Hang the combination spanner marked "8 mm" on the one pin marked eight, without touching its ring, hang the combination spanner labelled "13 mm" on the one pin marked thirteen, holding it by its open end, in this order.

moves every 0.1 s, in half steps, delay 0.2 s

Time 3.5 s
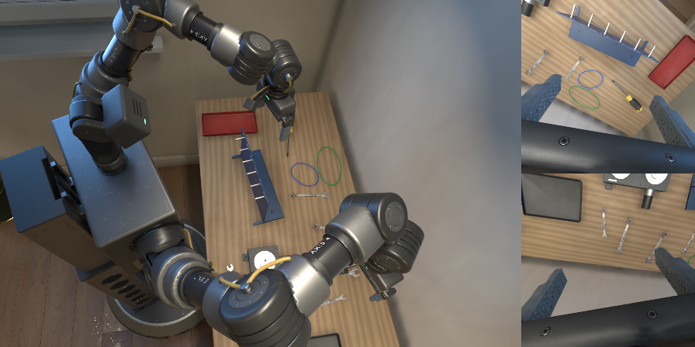C562 R568698296500600500452500588110e511629265 L522698395500600500452500588110e454626416

hold
B497500502
B488500506
B476500512
B464499517
B454499523
R492496500 L492496500 B445499527
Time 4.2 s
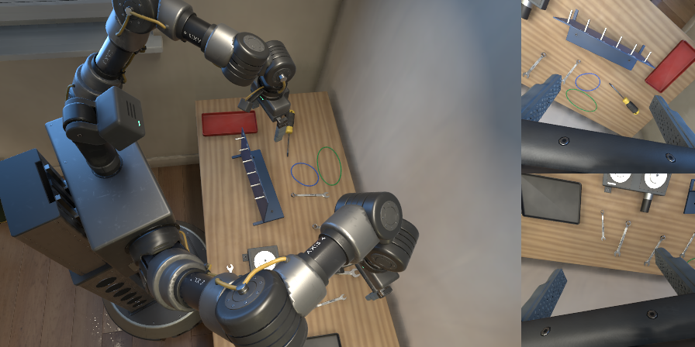C562 R563699296499600500450500586110e506629264 L514699394499600500449500586110e445626413

B439498529
L500500500 B433498533
B431498533
B431498533
B434498533
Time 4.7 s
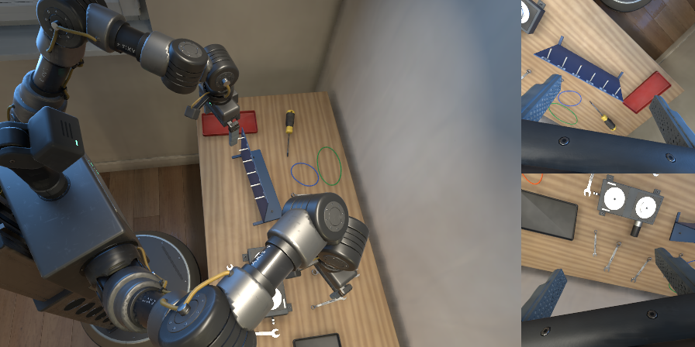C562 R537699295500600500440500580110e487629257 L477698386500600500439500579110e411626399

R502500501 B438498530
B444498527
B453499523
B464499516
R503502499 B475500511
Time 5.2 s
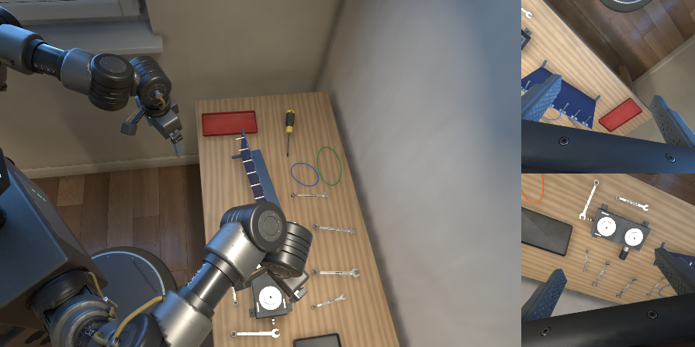C562 R517698291500600500432500573110e471629249 L448698376500600500432500573110e379626382

B488500506
R505502503
L507504504
hold
hold
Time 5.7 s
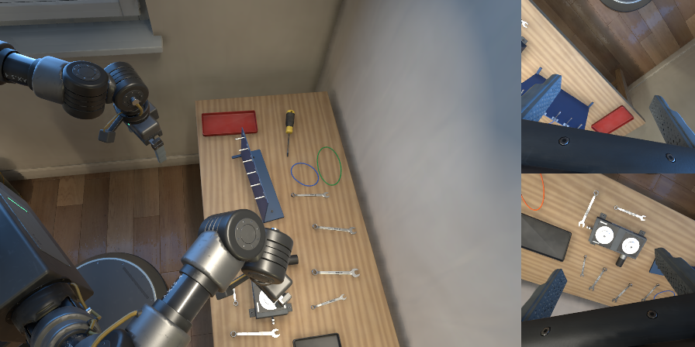C562 R514699291500600500431500572110e467629246 L444698375500600500431500572110e373626377

hold
hold
hold
R524512498510502483460 L491500520500496500500
R545520493520506465460 L475498541500490500500
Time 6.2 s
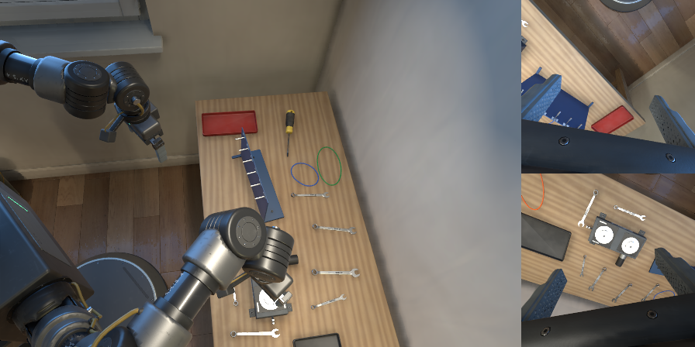C562 R514698291501600500431500572110e467629247 L444698375500600500430500572110e373626377

R559526489529508452460 L461494558500482500500
R563526490532508447460 L454490566500478500500
R568530493535508446460 L450492573500472500500
R570530494535508446460 L449494575500468500500
R573532493537508447500 L449494575500466500500
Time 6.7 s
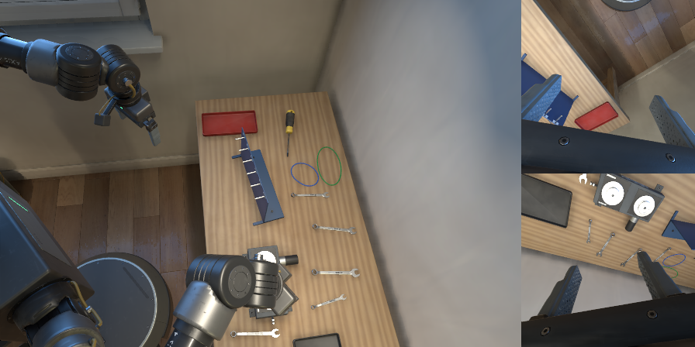C562 R530706288541588523438509578049e470643222 L433697390500600500418500558110e365624386

R572534490536508449500 L449494570502466501500
R559532492530508459500 L458494554502472501500
R544526495521506471500 L472496537500480500500
R534524496517504478500 L477498528500484500500
R531524497515504481500e519610474 L477500528500484500500
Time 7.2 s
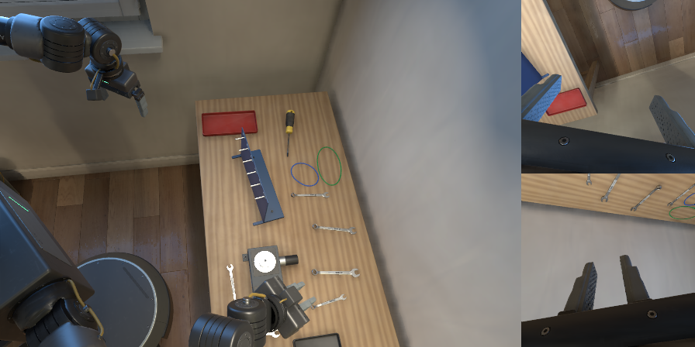C562 R544713286568563537445509583030e477672203 L424695403500600500408500538110e355622395

R533526498515504481500e510594478 L477498528502484501500
R539536499515506481500e495548481 L472496533500482500500
R544546499518506485500e485512482 L467496539499480502500
R545556498519508487500 L460496546499476502500
R549572498514510499500 L453494556500472500500
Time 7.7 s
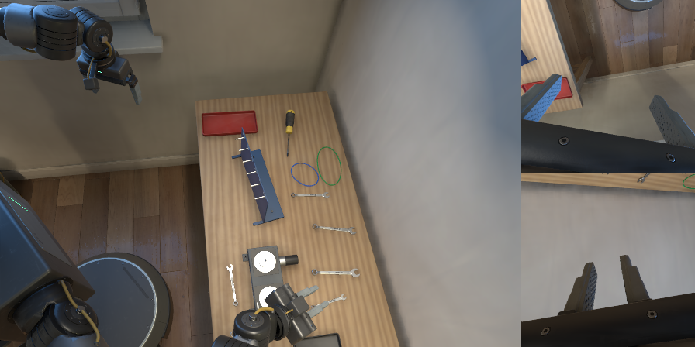C562 R555722286578545543450505587030e478690198 L416695413500600500402500521110e350622399

R553592500507510513500 L445494561500470500500e461510538
R553610504497510530500 L441494563502470501500e458512538
R543614508489512544500 L441496563502474501500
R530614512481512554500 L450496552502480501500
R518608513478512556500e576598623 L460496539500488500500
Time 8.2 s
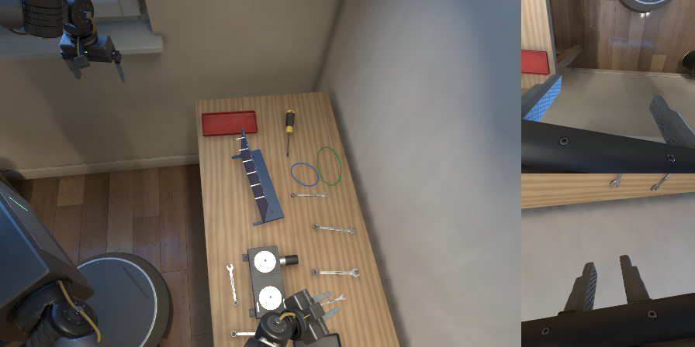C562 R566744287573557537457496590030e486707205 L404694426500600500400500499110e340624406

R510592515477510554500e567552622 L476498523500494500500
R505572512477510545500e554512608
R501566510479508541500e545484596
R500576504478508538500e538472588
R501582503480508535500e531474584
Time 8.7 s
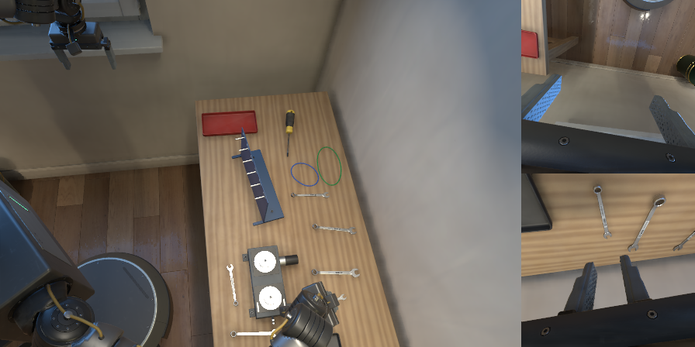C562 R569767290544588519466497594030e501719232 L399693432500600500400500493110e336624408

R499572502487506523500e519488556
R502552501e509496525
R499528497
R499508497500500500500
hold
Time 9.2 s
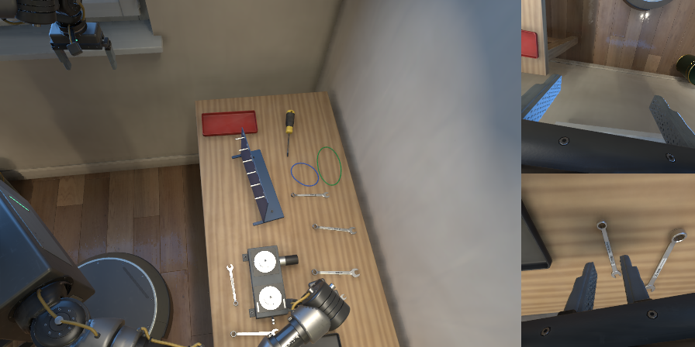C562 R569782291529595509470500595030e505716243 L399693432500600500400500493110e336624408

hold
R499500502
hold
R500502500
R507510504
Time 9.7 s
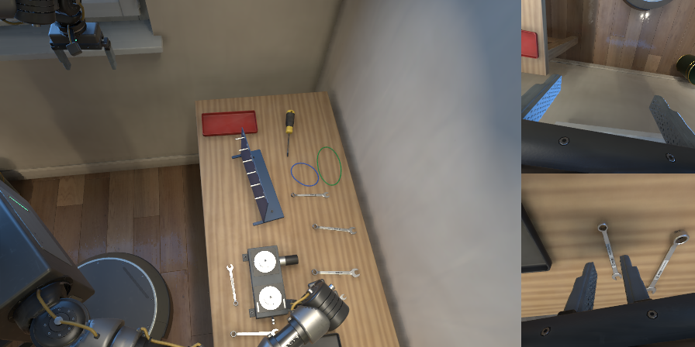C562 R569782291529595509470500595030e505716243 L399693432500600500400500493110e336624408

R513520510e503498515
R515528511
R513530510 L500500500
R507530504
R504524500
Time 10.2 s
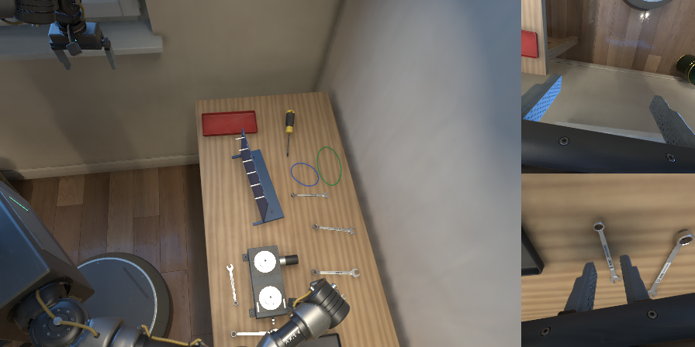C562 R572788293529595509470500595030e506716247 L399693432500600500400500493110e336624408

R502518501
R500514500
hold
R500504500
hold
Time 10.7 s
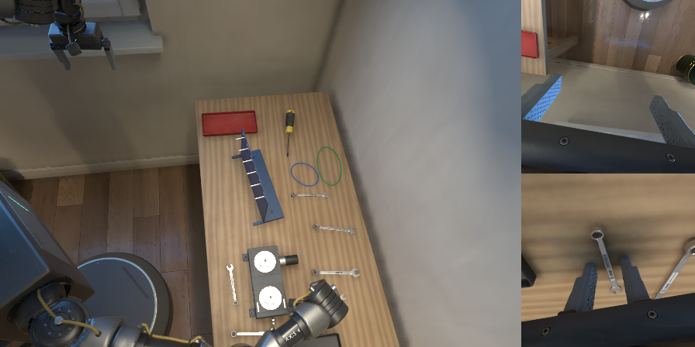C562 R572791293529595509470500595030e506718248 L398693432500600500400500493110e336624408

R500504500500500500470
hold
hold
hold
hold
hold
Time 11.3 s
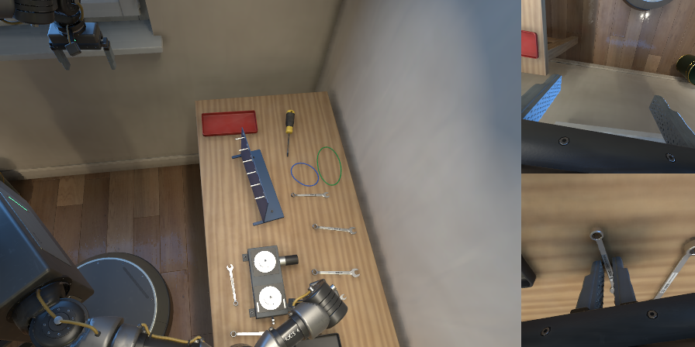C562 R572791293529595509470500595006e506718248 L398693432500600500400500493110e336624408

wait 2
R500484500
R495462502
R483432509498498499500e501462487
R465418513495494497500e503446486
R447414521485482494500e503436490
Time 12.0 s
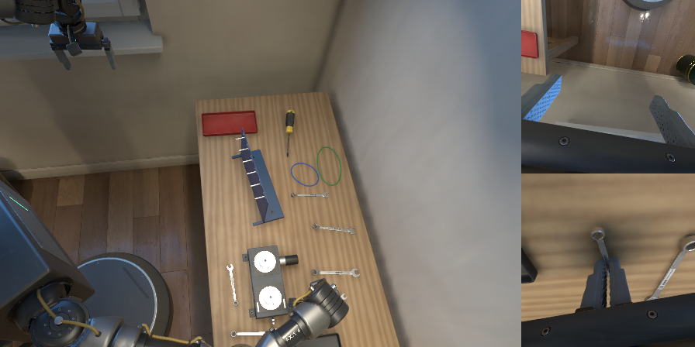C562 R571786293529595510470500595006e506715247 L399693432500600500400500493110e336624408

R432420531474466493500e503426506 Le499500502
R425434540465456492500e502410524
R421444543464454491500e501398539
R420454545462452490500e498398556
R422460545462452490500e495406570
